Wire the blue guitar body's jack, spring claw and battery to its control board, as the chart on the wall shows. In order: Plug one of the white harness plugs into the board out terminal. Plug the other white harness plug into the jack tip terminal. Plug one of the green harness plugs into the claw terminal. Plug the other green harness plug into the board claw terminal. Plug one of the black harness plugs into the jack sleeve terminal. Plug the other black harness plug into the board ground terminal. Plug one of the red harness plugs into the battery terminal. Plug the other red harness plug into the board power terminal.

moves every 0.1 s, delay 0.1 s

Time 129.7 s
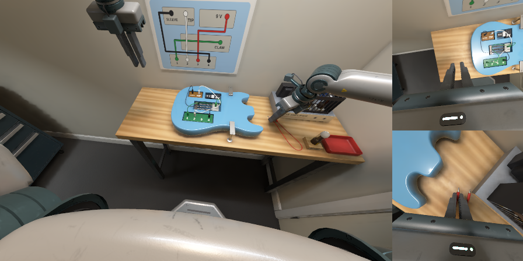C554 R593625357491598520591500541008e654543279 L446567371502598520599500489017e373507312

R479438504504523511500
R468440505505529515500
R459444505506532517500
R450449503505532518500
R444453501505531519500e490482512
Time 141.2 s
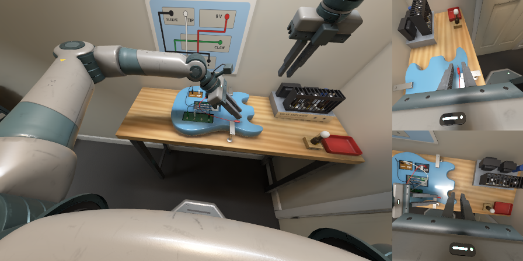C554 R575567356502598521599501488017e640528295 L545608346570571488484500401026e414553346

hold
hold
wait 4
R498500499 L499500499
hold
hold
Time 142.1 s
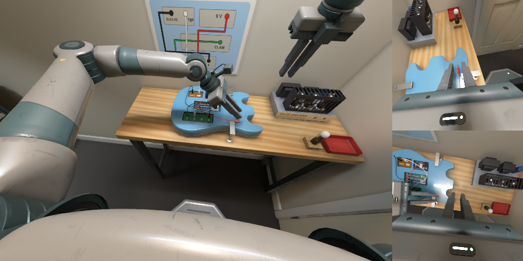C554 R575567356502598520599500489017e640527295 L545608346570571488484500401026e414553345

hold
L499508499
L500518499501499499500
L500525499
L500525499
L499521499500499499500
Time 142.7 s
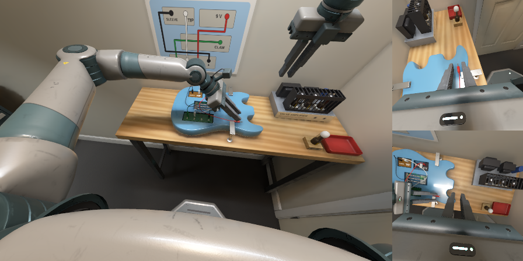C554 R575567356502598520599500489017e640528295 L546614346570570489484500401026e414557345

L499515499
L499509499
L498506499500500501474
L498506499500500501500
hold
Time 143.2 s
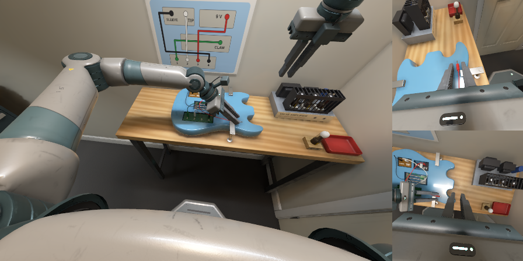C554 R575567356502598521599500489017e640528296 L546617346571569489485500401009e414560346

R499499500
hold
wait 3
L500492502
L503482504501499501500e504487502
L514484511501497500500e514489504
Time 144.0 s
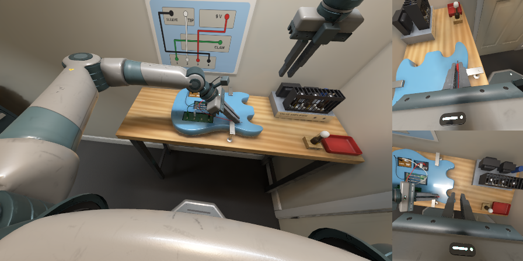C554 R575567356502598520599500489017e640528296 L546616347571570489485500401009e414559345

L523494515500496498500e522498505
L521507513
L513512508
L504510503
L500507500
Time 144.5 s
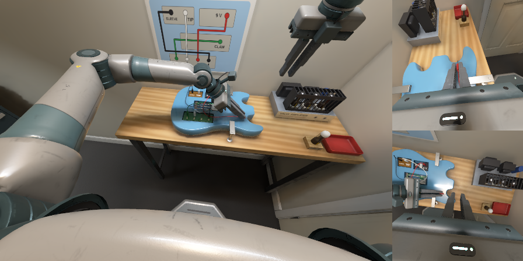C554 R575566356502598520599500489017e639527295 L553617351572568492489500401009e420559346

hold
L499502499500500500500
hold
hold
hold
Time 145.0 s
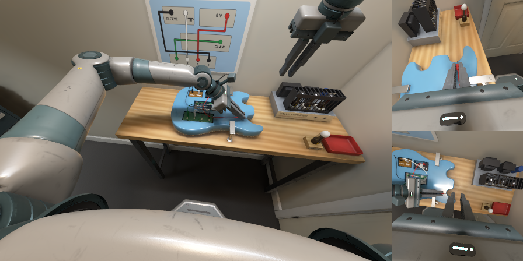C554 R575566356502598521599500489017e640527296 L553617351573568492489500401009e420560347

hold
L499502499500500501517
hold
L499500499500500500500
hold
L499494499
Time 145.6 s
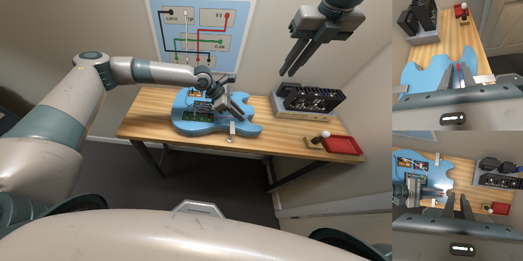C554 R575566356502598520599500489017e639527295 L553618351573568492489500401026e420560346

L499487499
L498474499500500501500
L495460499501500502500
L493461499501500503500
L494477498
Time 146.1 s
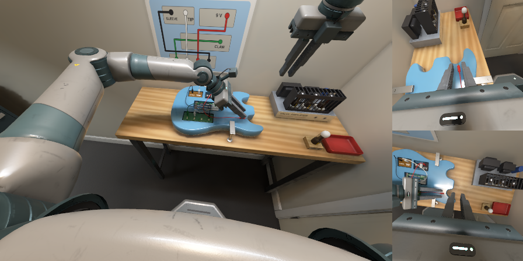C554 R575566356502598520599500489017e639527295 L552609351572569492489500401026e419553347

L496494498500500502500e501492501
L497504499
L498506500
hold
L499502499
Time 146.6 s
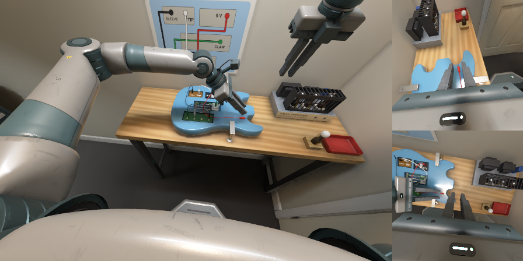C554 R575567356502598520599500489017e640527295 L551607351570571492489500401026e419551347

hold
hold
hold
L502508498500498500500
L504517497500497499500
L505524497500496499500
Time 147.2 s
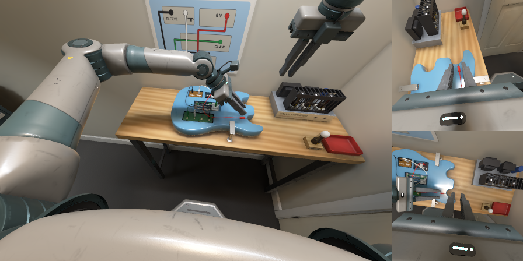C554 R575566356502598520599500489017e640527295 L551609351570571493490500401026e420553347

L504525498
L502521498500498500500
L500516499
hold
L499504499
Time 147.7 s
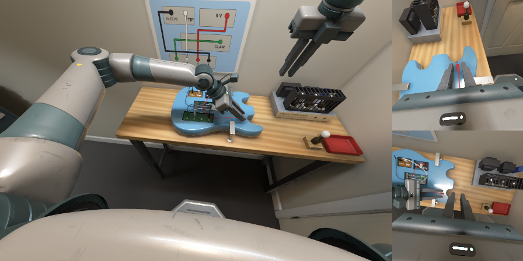C554 R575566356502598520599500489017e640527295 L553618351571570495493500400026e421558347

hold
L499500499500500500474
hold
hold
hold
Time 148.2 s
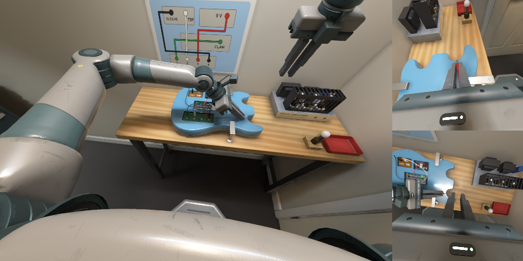C554 R575566356502598520599500489017e640527295 L553618351571570495493500400009e421558347

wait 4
L498488498502500501500
L497476499505501502500e501478501
L493469500513504506500e502461501
L487471501522508510500
L481476501528510514500
L476478502530512516500
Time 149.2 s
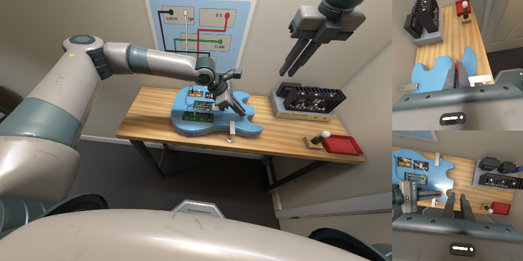C554 R575566356502598520599500489017e639527295 L550609351565576503487515402009e422543347

L471481503530512519500
L468482503529513520500
L465485502528513522500
L463486502526514523500e512450490
L461489501525514525500e514453490
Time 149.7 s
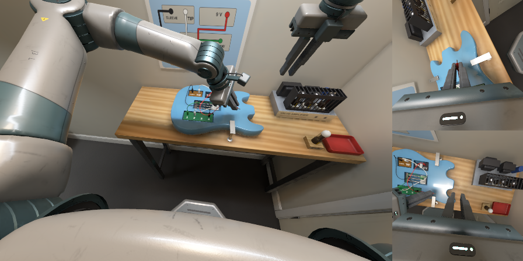C554 R575566356502598520599500489017e639527295 L538602352546585527462546420009e426522344

L459491501523514526500e517454488
L459494501522514527500
L460496501521514528500
L461498501519514530500
L463501501517513531500
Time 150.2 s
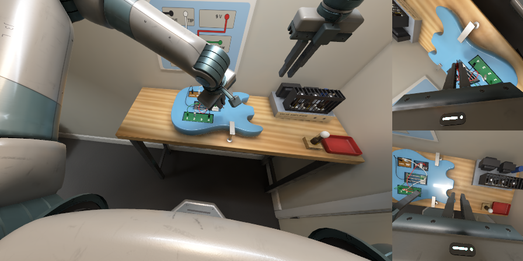C554 R575567356502598520599500489017e640528295 L522600353521585548429547448009e434506339

L465504501515513532500
L468507501514513532500
L472510500512512533500e554487488
L477513500511511532500
L483517500508508525500
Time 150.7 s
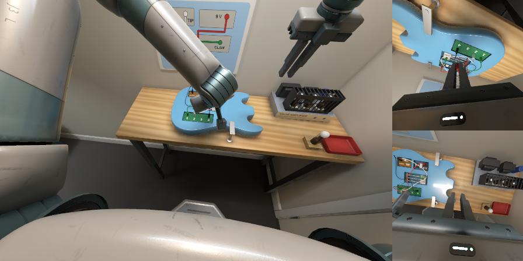C554 R575567356502598520599500489017e640528296 L509603354494577563406517471009e453498334

L489519500505505516500
L494517500
L497514499
L498508499
L499504499
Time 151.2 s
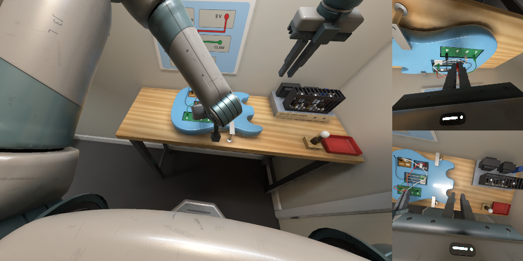C554 R575567356502598520599500489017e639527296 L505610354484571568403500477009e463502334

hold
hold
hold
L499504499501499500500
L499509499
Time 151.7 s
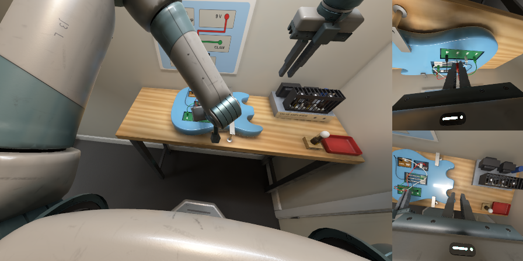C554 R575567356502598521599500489017e639527296 L505611354484571568403500477009e463503335

L500512499
L499512499501500501500
L499511499
L499509499
hold
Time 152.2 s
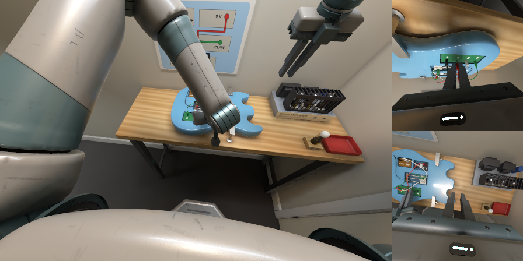C554 R575567356502598520599500489017e639527296 L505616354483570569403500476009e466507336

hold
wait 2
L499501499
hold
L499503499
L499508499
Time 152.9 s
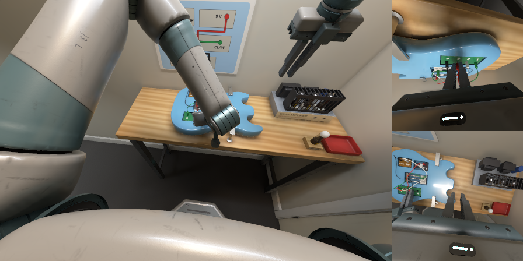C554 R575567356502598520599500489017e639528296 L506617354483570569403500476009e467508336

L499512499
L499516499
L499516499
L499514499
hold
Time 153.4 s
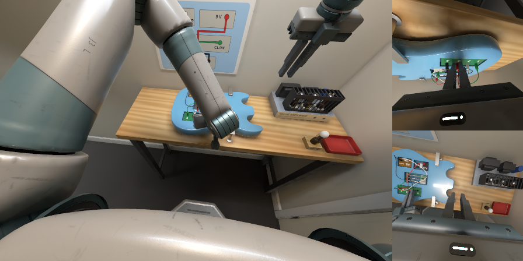C554 R575567356502598521599500489017e639528296 L506619355482568572403500476009e469511338

hold
hold
L499505499
L499498499
L499497499
hold
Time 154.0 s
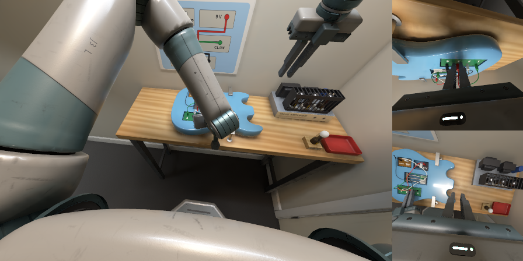C554 R575567356502598520599500489017e639528296 L505619355482569570403499476009e468510337

hold
hold
hold
hold
L499497498501500499510
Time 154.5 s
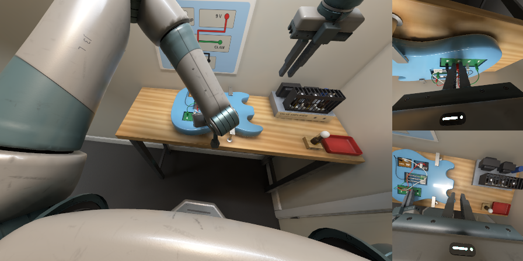C554 R575567356502598520599500489017e639527295 L505619354483571569403499476009e467509337

L499497498501500499508
hold
L499499499500500500500
L499499500
L499497500
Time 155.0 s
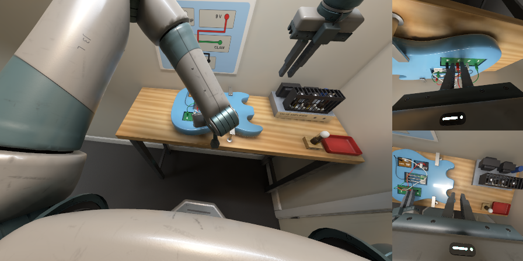C554 R575567356502598521599500489017e639527296 L506618354483570569403500476017e467509337

L499496500
hold
hold
hold
L499499499500501499483
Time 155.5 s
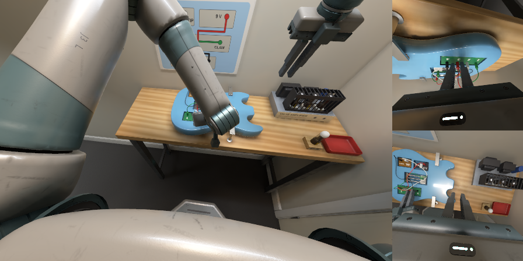C554 R575567356502598520599500489017e639527296 L506617354483570569403500476017e466508337

hold
hold
L498499499500500500500
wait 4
L499503499
L499507499
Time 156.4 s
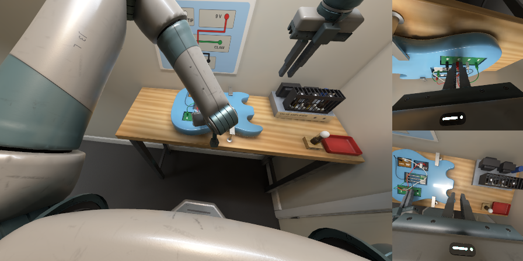C554 R575567356502598520599500489017e639527296 L505617354484571569403501477009e465508337

L499511499
L498514499
L498515499
hold
hold
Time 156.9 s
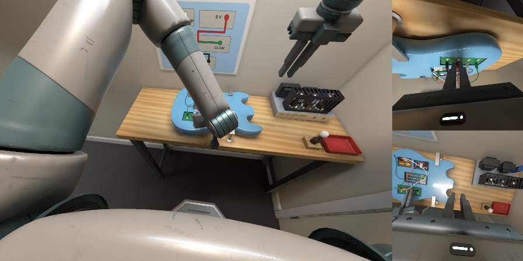C554 R575567356502598521599500489017e639528297 L505618355484568572403501477010e468511338

hold
hold
L499504499e497498500
L499498499e495493498
L499497499e494494499
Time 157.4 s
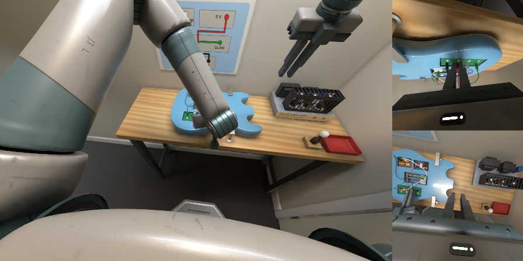C554 R575567356502598520599500489017e639528296 L505619355484569570403500477009e468509337

hold
hold
hold
hold
hold
hold
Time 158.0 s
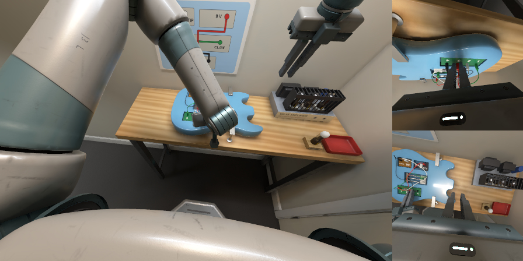C554 R575567356502598520599500489017e639527295 L505619354484571569403500477009e466509336

L499496498
L499495498
hold
hold
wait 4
L499497498501500500510
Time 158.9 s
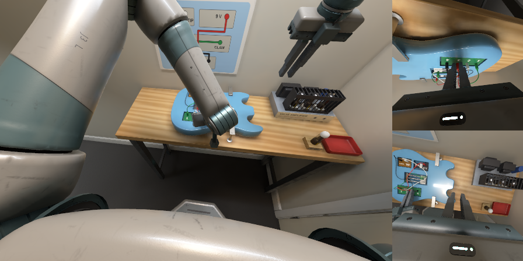C554 R575567356502598520599500489017e639527295 L505618354484571569403501477009e466508336

L499497497501500500508
L501493491
L502490485
L504482478
L505473472500500500540
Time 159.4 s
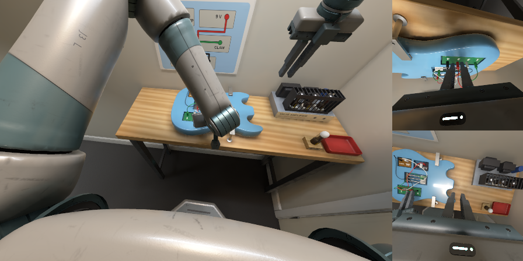C554 R575567356502598520599500489017e639528296 L506615350484570569403501477017e468506335

L504465473500500500540
L503458477499500500526
L502451485493500499500
L501445490487500497500
L500442493481500496500
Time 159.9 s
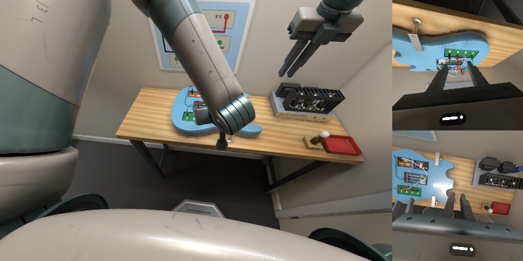C554 R575567356502598521599500489017e639528296 L508597342485575565403500477061e461492329

L500441493478500495500
L500446493478500495500
L501454494480500495500
L501468495485500496500
L500481497
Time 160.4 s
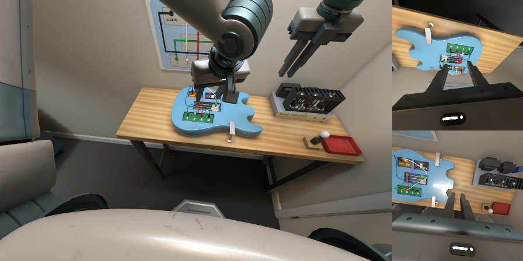C554 R575567356502598521599500489017e640528296 L509577340490591541403500477061e437485326

L499492498496500499500
hold
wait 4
L499500499
L498501499
hold
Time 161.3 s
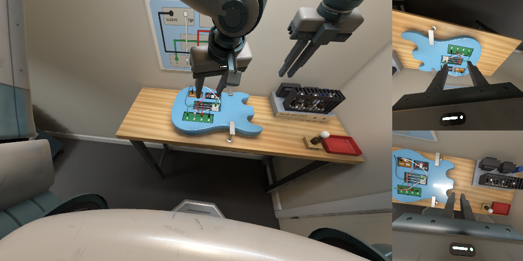C554 R575567356502598520599500489017e640528296 L509575340491592538403500477061e435485326

hold
hold
L498514503512500502462
L497529507523500505500
L497546508528500507500e569503498
